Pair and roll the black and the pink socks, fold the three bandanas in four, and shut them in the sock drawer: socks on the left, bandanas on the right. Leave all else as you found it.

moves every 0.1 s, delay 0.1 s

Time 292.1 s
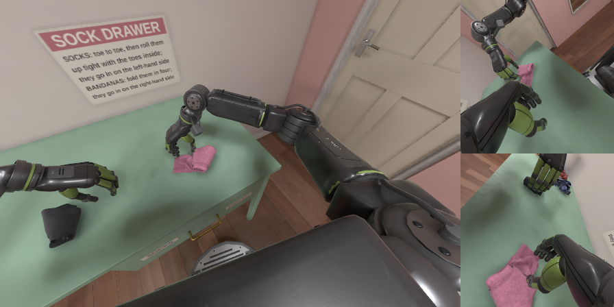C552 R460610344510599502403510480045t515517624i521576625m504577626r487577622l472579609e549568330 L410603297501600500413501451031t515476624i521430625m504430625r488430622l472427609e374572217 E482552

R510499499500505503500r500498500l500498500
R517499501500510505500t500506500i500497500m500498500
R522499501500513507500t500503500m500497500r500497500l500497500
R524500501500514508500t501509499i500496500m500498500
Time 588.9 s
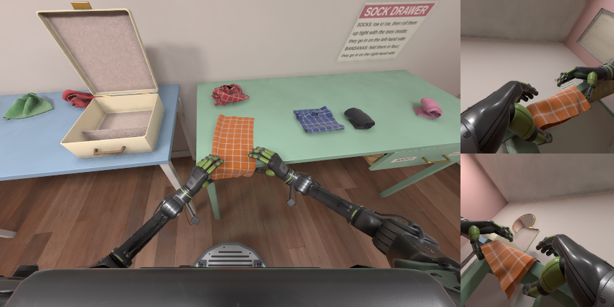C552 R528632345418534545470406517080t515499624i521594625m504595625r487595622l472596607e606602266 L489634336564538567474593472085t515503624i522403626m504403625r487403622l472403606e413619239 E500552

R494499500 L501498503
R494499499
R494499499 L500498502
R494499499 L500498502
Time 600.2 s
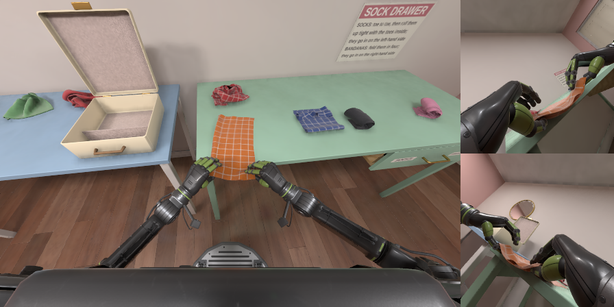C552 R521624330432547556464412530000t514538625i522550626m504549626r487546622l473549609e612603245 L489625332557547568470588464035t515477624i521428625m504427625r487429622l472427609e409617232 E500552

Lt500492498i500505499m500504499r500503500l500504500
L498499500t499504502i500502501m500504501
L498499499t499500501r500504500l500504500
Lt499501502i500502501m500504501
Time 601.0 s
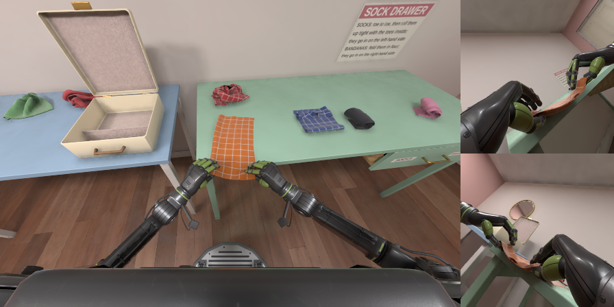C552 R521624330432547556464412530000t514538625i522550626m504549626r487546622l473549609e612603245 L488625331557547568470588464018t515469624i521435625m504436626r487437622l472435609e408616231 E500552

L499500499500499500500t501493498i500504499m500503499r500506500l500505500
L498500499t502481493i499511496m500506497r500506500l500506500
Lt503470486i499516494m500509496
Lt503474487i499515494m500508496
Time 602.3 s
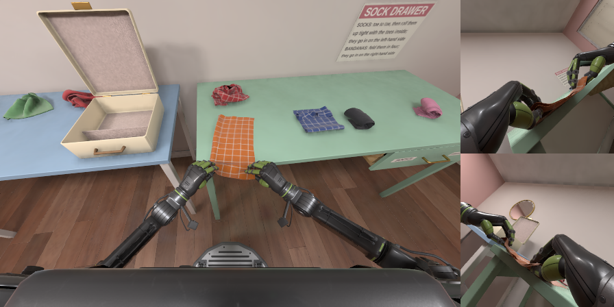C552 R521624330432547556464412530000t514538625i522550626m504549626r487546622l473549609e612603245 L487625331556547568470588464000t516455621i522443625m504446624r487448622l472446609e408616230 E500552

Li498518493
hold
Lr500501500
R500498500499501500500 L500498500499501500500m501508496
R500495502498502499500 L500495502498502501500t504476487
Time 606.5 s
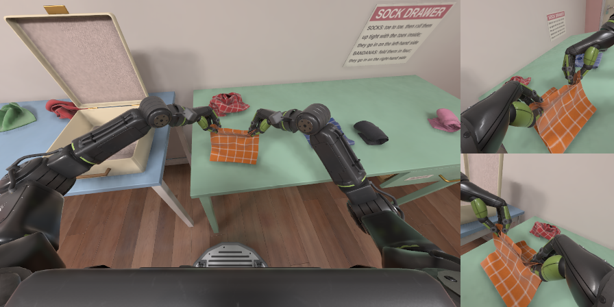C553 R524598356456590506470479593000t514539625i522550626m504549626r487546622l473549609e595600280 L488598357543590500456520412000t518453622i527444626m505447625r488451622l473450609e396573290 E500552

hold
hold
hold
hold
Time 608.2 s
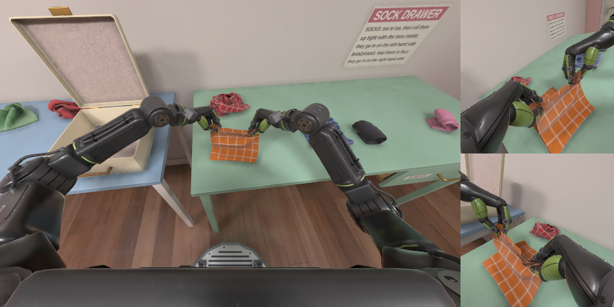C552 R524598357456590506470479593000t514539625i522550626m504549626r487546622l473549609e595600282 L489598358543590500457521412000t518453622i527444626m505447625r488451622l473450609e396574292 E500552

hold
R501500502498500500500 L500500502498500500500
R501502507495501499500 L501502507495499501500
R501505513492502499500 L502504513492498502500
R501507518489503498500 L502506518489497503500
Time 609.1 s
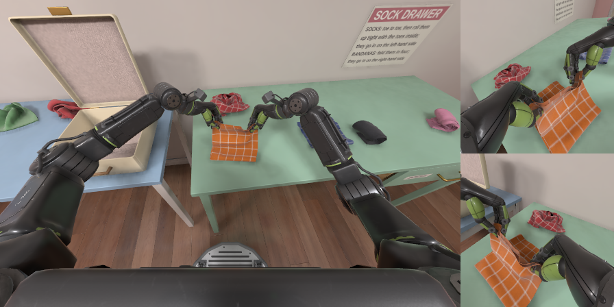C552 R524603367459590486475503597000t514540625i522550626m504549626r487546622l473549609e588594292 L490603369539590481461497408000t518453622i527444626m505447625r488452622l473450609e407571301 E500552

R501511513492502498500 L502511517492498503500
R501513511493502497500 L502513517493498504500
R501514509494502497500 L502514516494498504500
R500514509494502497500 L501513516495499503500
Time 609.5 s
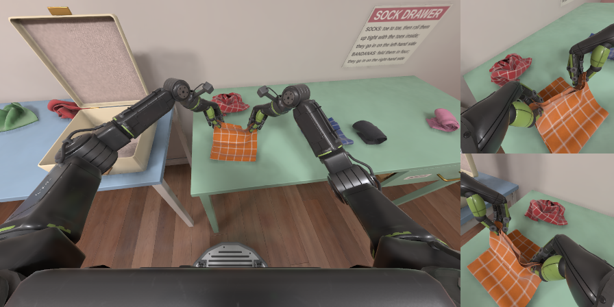C552 R525609373461589476478517596000t514540625i522550626m504549626r487546622l473549609e583590298 L491608376535589470464483408000t518453622i527444626m505447625r488452622l473450609e417570307 E500552

R501515508494501497500 L501515514495499504500
R500516508495501496500 L501516512496499505500
R500517508496501495500 L501517510496499506500
R500518507496500495500i497479490 L501517508497499506500
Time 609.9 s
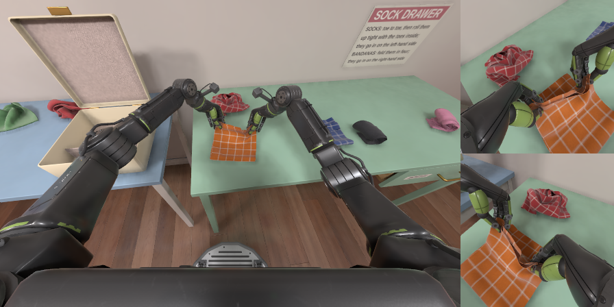C552 R525616377465588469481526595000t514540625i522551626m504549626r487546622l473549609e578588301 L491616382530588463466474410000t518453622i527444626m505447625r488452622l473450609e428569311 E500552

R501514505497500495500 L501514505499500505500
R500509502 L500509502499500503500
R500503500500500498500 L499503500500500502500
hold
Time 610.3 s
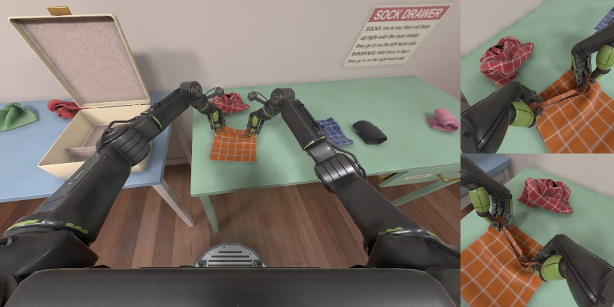C552 R525622379469589465482531593000t514540624i521551626m504549626r487546622l473549609e574586303 L491622384525588460468469410000t518453622i527444626m505447625r488452622l473450609e437568313 E500552

hold
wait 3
R501499499 L499498499
R501499500501500500500t506535482i497479490m501489494r500501500 L499498500501500499500
R501498501502500501500t504526488i498485493m501493495r500503500l499503500 L499498500502500499500t500484492i493515494m500506497r500497500l500498500
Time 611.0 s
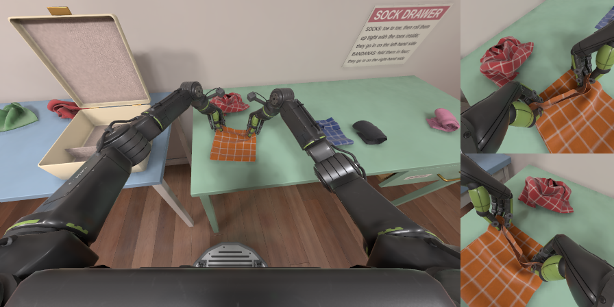C552 R525622379470589465482531594000t514540624i521551626m504549626r487546622l473549609e574586304 L491622384524589461468469410000t518453622i527444626m505447625r488452622l473450609e438568313 E500552

R501498502503500501500t502511496i499496498m501500498r500507500l500505500 L498498500503499499500t498500499i494506497m500498499r500493500l498492500
R501498502503500500500t501495500i499506499m501510500r500516502l499512501 L498498500503499499500t498512502i495497499m499493500r500489500l499488501
R501498502503500500500t501497500m500506499r500507500l500506500 L498498501503500499500t498514503m500493500r500493500l500491500
R501498503504500501500t501489500i499511499m500512499r500507499l500509500 L499498502503500498500t499517502i498494499m500491500r500492499l500493500
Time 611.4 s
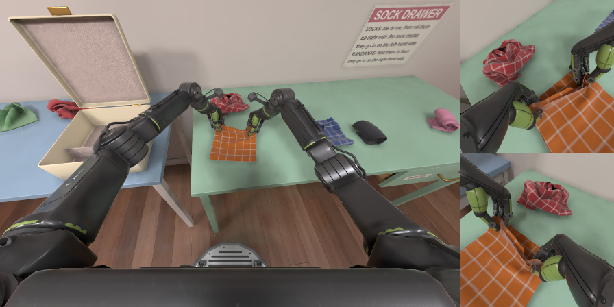C552 R525622380470590469482527595000t514539624i521554625m504555626r487557623l472557610e574586303 L491622385526590465468473409001t516459623i522443625m504443625r488444622l471441610e435569312 E500552

R500498504505500501500t501494500i500508500m500505499 L501498503504500498500t499511501i499494500r500493500l501494499
R500498507507500501500t500492500i500508500m500507500r500508500l500507500 L501498506506500498500t500506500i500494500m500495500r500492500l501494500
R501499510508500502500t500495500i500505500m500505500r500507500l500507500 L500498509508500497500t500503500i500495500m500496500r500493500l501494500
R501499511509500502500t500495500r500506500l500506500 L500499510509500497500r500496500
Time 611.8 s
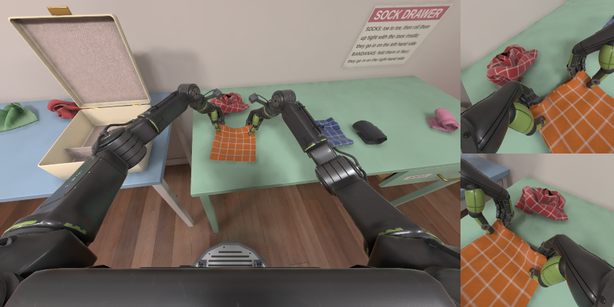C552 R526621384468592476482518597018t515530624i521564625m504563625r487563622l472564609e575587302 L491621389528592472468481407022t515472624i521436625m504435625r488435622l473433609e434570312 E500552

R501499511510500502500 L501499511509500497500
R501498511510500502500 L501499511510500497500
R502498511510501502500 L500498511510500496500
R502495509510500502500 L499494509509500496500
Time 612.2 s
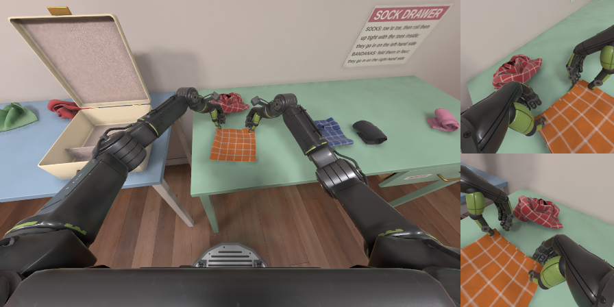C552 R526621390465593490481504598025t515527624i521566625m504567625r487567621l472569609e576589301 L492622394533593485467496406025t515473624i521433625m504433625r487433622l473431609e433572311 E500552

R502490506509499502500 L498490507508500497500e494499498
R503485504507499502500 L497486503507501498500
R504483501506498501500 L496483501506502498500
R504482499506498501500 L496482499505502498500
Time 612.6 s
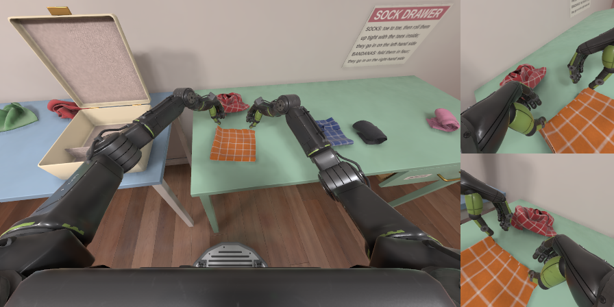C552 R527617393463593500480492598025t515527624i521566625m504567625r487567621l472569609e577590300 L491617398536593495466508406025t515473624i521433625m504433625r487433622l473431609e430572310 E500552

R504483498505498501500t500499500i500501500m500501500r500501500l500501500 L496482498505502498500t500501500r500499500l500499500
R504483496 L495482496
R504483494501499500500i500502500r500501500l500502500 L495483494502501500500i500499500m500499500
R504483492501499500500t500499500 L494483493501502500500l500499500
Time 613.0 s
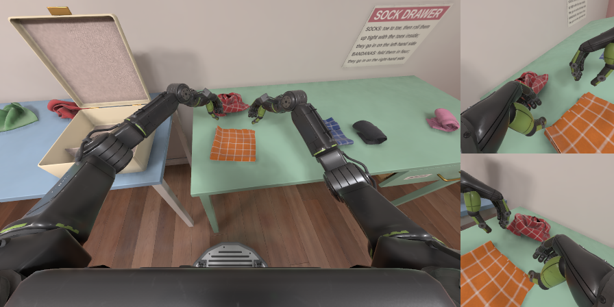C552 R529611393462593505478486596026t515526624i521567625m504567625r487568622l472570609e581590299 L489611398538592499464514408026t515474624i521433625m504433625r487432622l473430609e425572309 E500552

R504484491501498500500t500499500m500501500r500501500 L494484492501502500500t500501500i500498500m500498500r500499500l500499500
R505484491501498500500 L494484492501501500500
R505484492501498500500t500499500i500501500m500501500r500501500l501501500 L495484492501501500500t500502500r500499500l500499500
R504484492501499500500t500499500m500501500 L495484492501502500500r500499500
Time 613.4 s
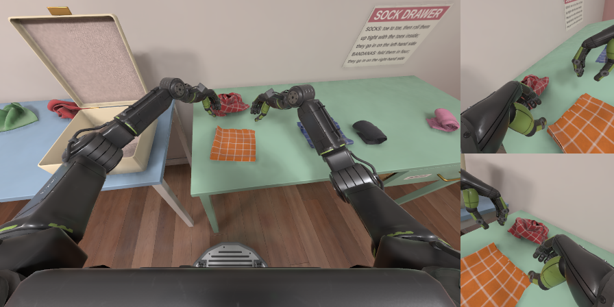C552 R531603389462592506475484596028t515525624i521569625m504568625r487569622l472571609e584589298 L486603395538592500462516409029t515475624i521431625m504431625r487431622l473429609e420570308 E500552

R504485492501499500500l500501500 L495484492501502500500l500499500
R503488493501499500500 L495487494501501500500
R502491495501499500500 L497492495
L499496497
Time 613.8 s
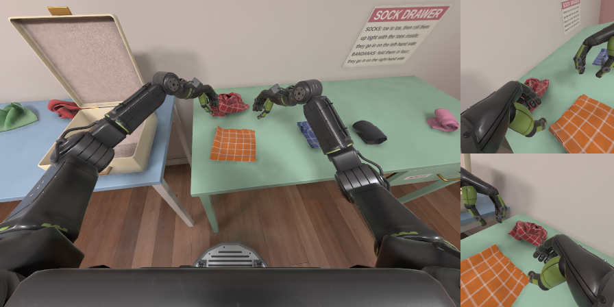C552 R533598387462592507474483595030t515525624i521569625m504569625r487569622l472572609e587588297 L485598393538592501460517410030t515476624i521431625m504431625r487430622l473428609e416568307 E500552

R501498499
hold
L500499499
hold
hold
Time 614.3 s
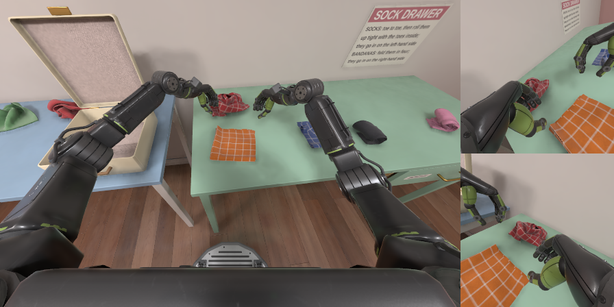C552 R533597386462592507474482595030t515525624i521569625m504569625r487569622l472572609e587588297 L484597392538592501460517410030t515476624i521431625m504431625r487430622l473428609e415568307 E500552

L500498498
R500498498 L501498498
hold
R500499498
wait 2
B501497501
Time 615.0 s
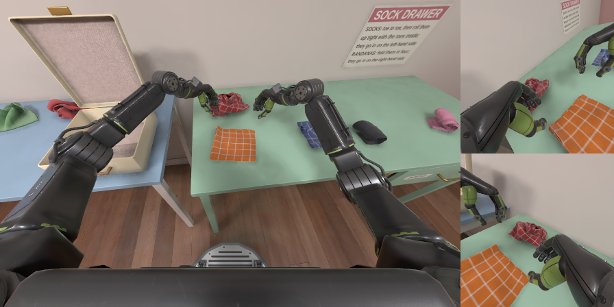C552 R533597386462592507474482595030t515525624i521569625m504569625r487569622l472572609e588588297 L484597392538592501460517410030t515476624i521431625m504431625r487430622l473428609e415568307 E500552

B504490504
B508478507
B511467511
B515457514
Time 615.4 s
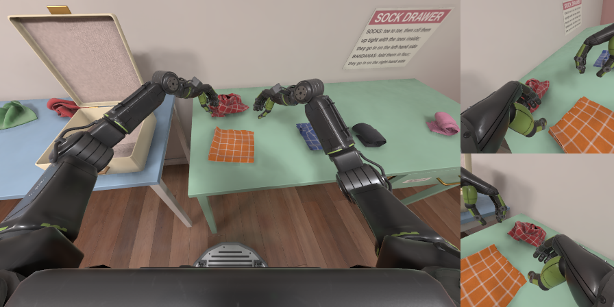C552 R534597386463593507474482595030t515525624i521569625m504569625r487569622l472572609e590588298 L485597393539592501460518410030t515476624i521431625m504431625r487430622l473428609e417568307 E500552

B518450517
B520444519
B521441520
B522440520
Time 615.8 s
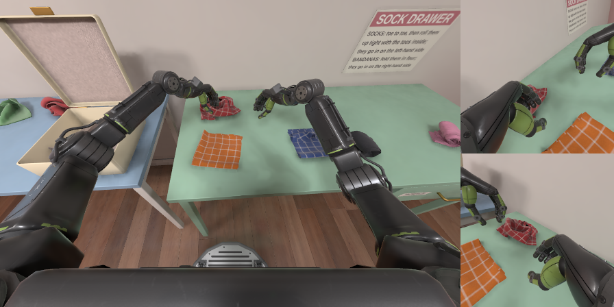C552 R533597386462592507474482595030t515525624i521569625m504569625r487569622l472572609e585588295 L485597392538592501460517410030t515476624i521431625m504431625r487430622l473428609e413568307 E500552

B521441520
B520445519
B518450517
B515458514
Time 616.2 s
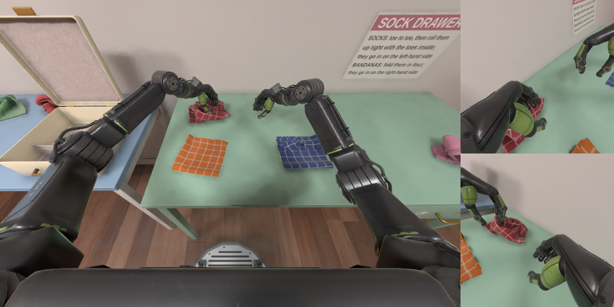C552 R533597386462592507474482595030t515525624i521569625m504569625r487569622l472572609e584588295 L484597392538593501460517410030t515476624i521431625m504431625r487430622l473428609e412568306 E500552

B511467511
B508478507
B504490504
hold
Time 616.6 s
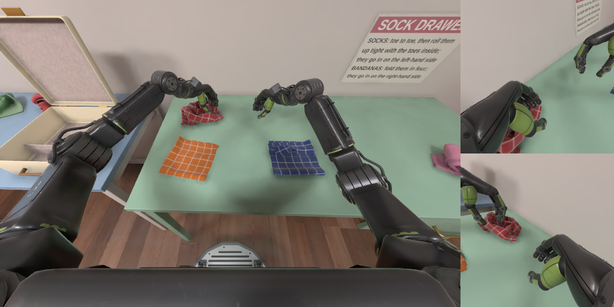C552 R532597386462592507474482595030t515525624i521569625m504569625r487569622l472572609e586588296 L484597392538593501460517410030t515476624i521431625m504431625r487430622l473428609e413568306 E500552

hold
hold
hold
hold
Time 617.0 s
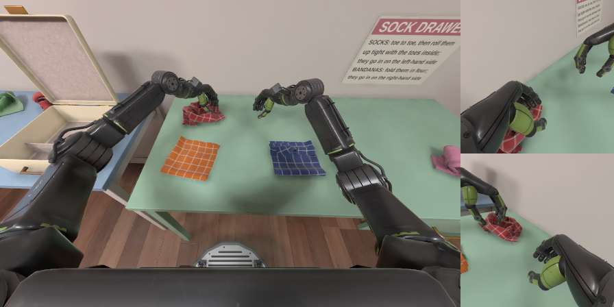C552 R533597386463592507474482595030t515525624i521569625m504569625r487569622l472572609e588588297 L485597392538592501460517410030t515476624i521431625m504431625r487430622l473428609e416568307 E500552

hold
hold
hold
R502497495501499499500 L495497501502498501500
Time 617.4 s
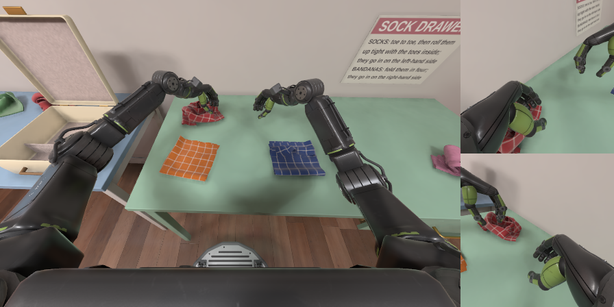C552 R533597386462592507474482595030t515525624i521569625m504569625r487569622l472572609e588588297 L484597392538592501460517410030t515476624i521431625m504431625r487430622l473428609e415568307 E500552

R506495490 L490494505503496503500
R511493484502498498500 L484490509505494505500
R514490479504497497500 L478488512507492506500
R515489477504496496500 L475487514508491507500
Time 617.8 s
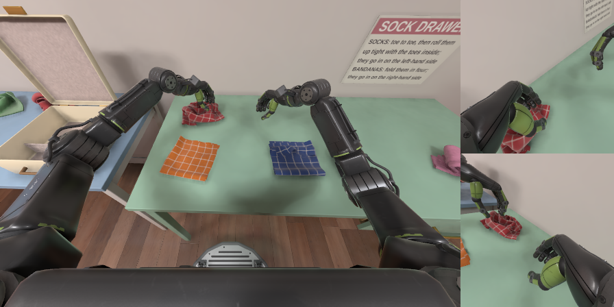C552 R537595381465593509471480594030t515525624i521569625m504569625r487569622l472572609e591589294 L479594396533594509465521408030t515476624i521431625m504431625r487430622l473428609e414567306 E500552

R516489477504496496500 L475487514508491508500
R516489477503497497500 L475487515509491507500
R515489477503497497500 L475487515509491507500
R515490477504496496500 L475487514508490507500
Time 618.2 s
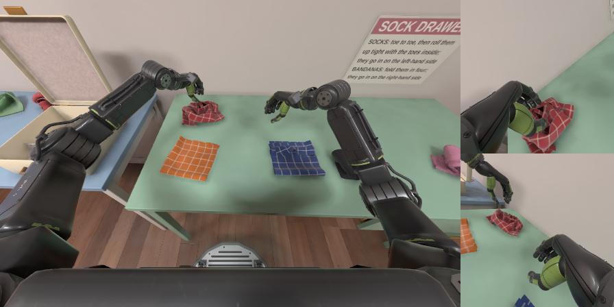C552 R543591373469594512466477591030t515525624i521569625m504569625r487569622l472572609e600589288 L469590403522595522474528408030t515476624i521431625m504431625r487430622l473428609e411564306 E500552

R514490478503496496500 L476488514508491507500
R511492483502497497500 L482490511507493506500
R507494488 L488493507504495504500
R504497494501499499500 L494497502
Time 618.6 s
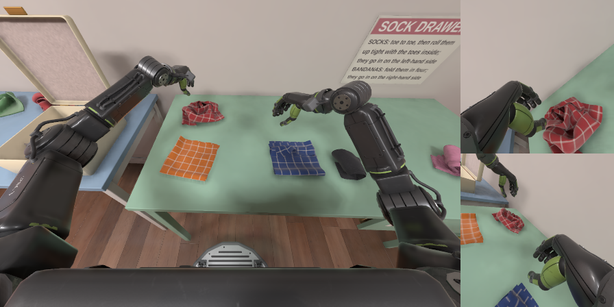C552 R549587364473595516460474588030t515525624i521569625m504569625r487569622l472572609e607588282 L458585410508593536483537409030t515476624i521431625m504431625r487430622l473428609e410562306 E500552

L498499500
hold
L500499499501500500500
hold
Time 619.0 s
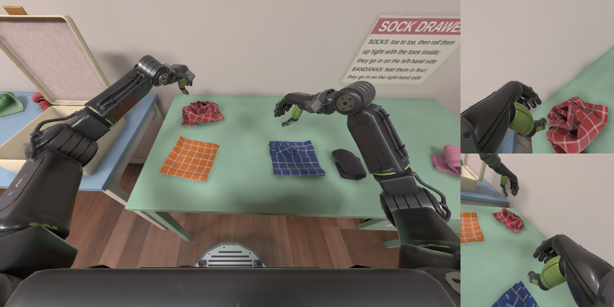C552 R550587363474595516459474587030t515525624i521569625m504569625r487569622l472572609e609588281 L457585411507593536484537409030t515476624i521431625m504431625r487430622l473428609e410562306 E500552

L500499498
Lt500501500i500499500m500499500r500499500l500499500
L502502498499499500500
L505507498498497500500t500503500i500497500m500497500r500497500l500497500
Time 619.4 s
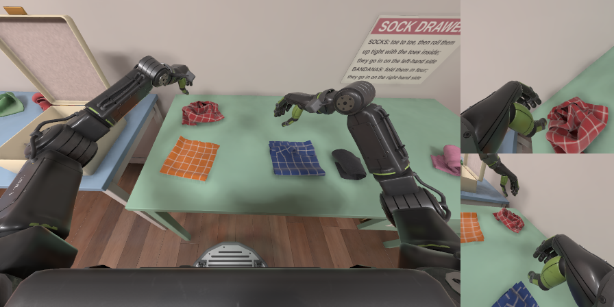C552 R550587363474595516459474587030t515525624i521569625m504569625r487569622l472572609e608588281 L457585411507593537484538409031t514476624i521430625m504430625r487430622l473428609e410562306 E500552

L510513498498495500500
L514517497497493500500t501504500i500496500m500496500r500496500l500496500e513503506
L516518497497492500500
L516517497497492500500t500504500i500496500m500496500r500496500l500496500
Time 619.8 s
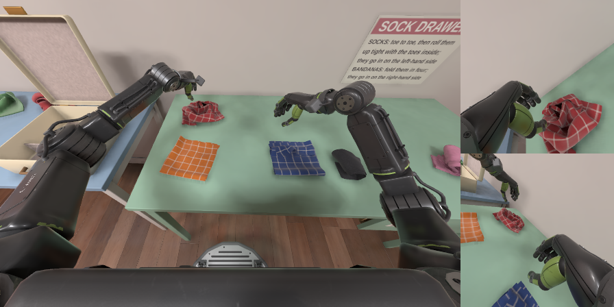C552 R550587363474595516459474587030t515525624i521569625m504569625r487569622l472572609e608588281 L462591410504594534492534406038t515479624i521427625m504427625r487426622l473424609e413563307 E500552

L515519496496492500500
L514519497496492501500t500504500i500496500m500496500r500496500l500496500
L515519497497492501500
L515519497497492500500t500504500i500497500m500497500r500497500l500497500
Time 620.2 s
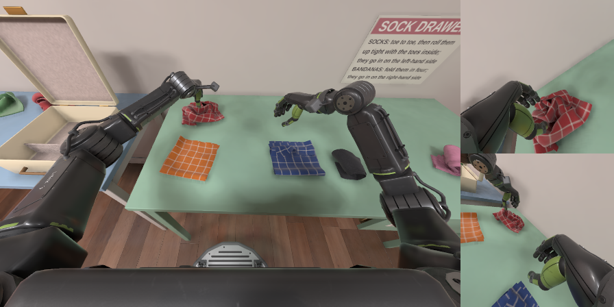C552 R550587363474595516459474587030t515525624i521569625m504569625r487569622l472572609e608588281 L468600409499596528503528404046t515483624i521423625m504423625r487422622l472420609e421566310 E500552

L513520497497493500500m500498500l500498500
L510521498497494500500
L507523499498496500500
L505523500
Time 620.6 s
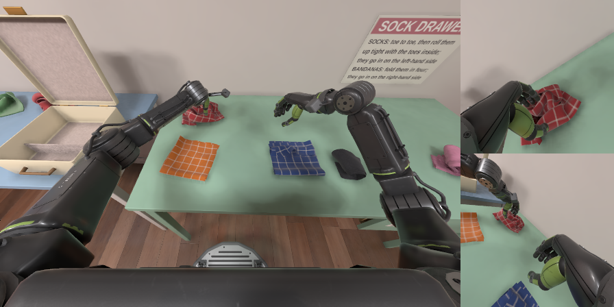C552 R550587363474595516459474587030t515525624i521569625m504569625r487569622l472572609e608588281 L474610408497597524513524404051t515486624i521421625m504420625r487420622l472418609e430570311 E500552

L503523501
L502523501
L500517500
L500511499
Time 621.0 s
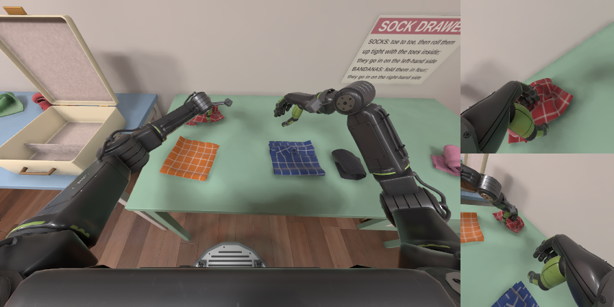C552 R550587363474595516459474587030t515525624i521569625m504569625r487569622l472572609e608588281 L475620409496597523514524404051t515486624i521421625m504420625r487420622l472418609e434574311 E500552

L499505499
hold
L499498499
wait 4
L498498499
hold
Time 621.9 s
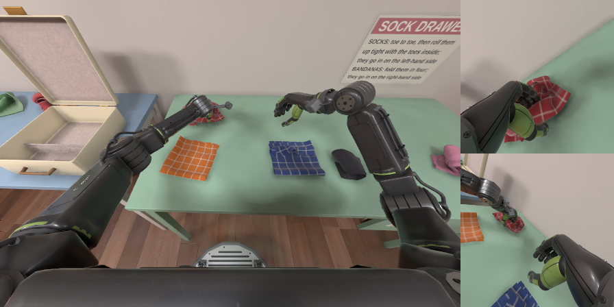C552 R550587363474595516459474587030t515525624i521569625m504569625r487569622l472572609e608588281 L475622409496597524514524404051t515486624i521421625m504420625r487420622l472418609e435575310 E500552

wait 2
Lt500499500m500501500r500501500l500501500
Lm500501500r500504500l500505500
L499500499499500500500t501491500i500504500m500502500r500505500l500506500
Lt500495500m500504500l500504500
